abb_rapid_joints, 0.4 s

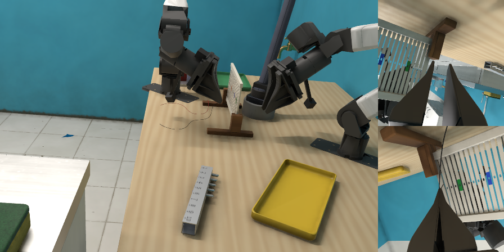R joints 36 -11 138 24 29 -52, 199 -35 888, -33 85 -42, -94 -31 10, 0. L joints 92 -41 151 31 128 43, 134 81 882, 60 -52 -61, 60 80 -9, 18. Camera 1064 450 1249, -76 -50 -41, -58 81 9
T_ROB_R: MoveAbsJ [35.8,-10.8,138.1,23.8,28.7,-51.7], vmax, fine, tool0;
T_ROB_R: g_MoveTo 0.0;
T_ROB_L: MoveAbsJ [91.9,-41.4,151.1,30.7,128.0,43.5], vmax, fine, tool0;
T_ROB_L: g_MoveTo 18.0;

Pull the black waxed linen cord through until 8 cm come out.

T_ROB_R: MoveAbsJ [35.0,-1.0,127.0,47.9,22.6,-79.3], vmax, fine, tool0;
T_ROB_L: MoveAbsJ [102.3,-41.4,159.6,14.3,139.2,36.4], vmax, fine, tool0;
